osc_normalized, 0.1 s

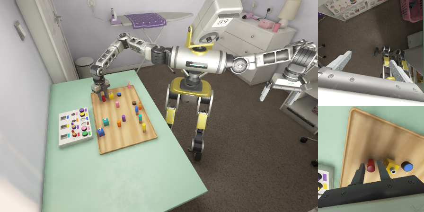R 157 -579 36, 0 0 -100, -90 44 0, 35. L 283 372 297, 0 0 -100, 0 -100 0, 110. Base. Camera 974 -52 781, -73 -13 -67, -19 98 3

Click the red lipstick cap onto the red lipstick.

[-0.001, -0.001, -0.004, 0.002, -0.006, 0.000, 1.00, 0.000, 0.000, 0.000, 0.000, 0.000, 0.000, -1.00, 0.000, 0.000, 0.000]
